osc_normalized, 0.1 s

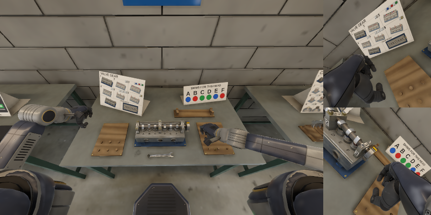R 403 -252 140, 0 0 -100, 97 25 0, 9, tips 17 30 106, 18 64 108, 6 44 74, -10 40 66, -21 39 60. L 447 402 243, 0 0 -100, -100 -1 0, 20, tips 17 -22 106, 17 -72 108, 6 -43 74, -10 -40 66, -22 -39 60. Base. Head 0 49. Camera 110 0 741, 66 0 -75, 0 -100 0

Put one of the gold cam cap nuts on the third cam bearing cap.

[-0.031, -0.121, -0.082, 0.005, 0.000, -0.009, 0.82, 0.000, 0.000, 0.000, 0.000, 0.000, 0.000, 0.000, 0.000, 0.000, 0.000, 0.000, 0.000, 0.000, 0.000, 0.000, 0.000, 0.000, 0.000, 0.000, 0.000, 0.000, 0.57, 0.000, 0.000, 0.000, 0.000, 0.000, 0.000, 0.000, 0.000, 0.000, 0.000, 0.000, 0.000, 0.000, 0.000, 0.000, 0.000, 0.000, 0.000, 0.000, 0.000]
